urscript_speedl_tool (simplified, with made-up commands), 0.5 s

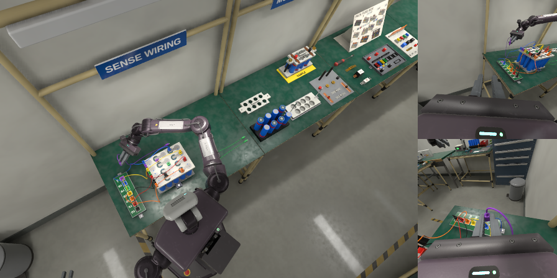R -398 1348 473, -48 51 -72, -80 9 60, 11. L -529 1266 -77, -12 34 93, 99 0 12, 19. Base. Camera 1560, 6 91 42, 100 -7 0

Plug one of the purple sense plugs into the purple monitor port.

right: speedl(in_tool([-0.191, 0.012, 0.118, 0.14, -0.11, -0.28]), a=5)
right: rq_move(254)
left: speedl(in_tool([0.000, 0.000, 0.000, 0.00, 0.00, 0.00]), a=5)
left: rq_move(211)
set_base([0.000, 0.000, 0.000])
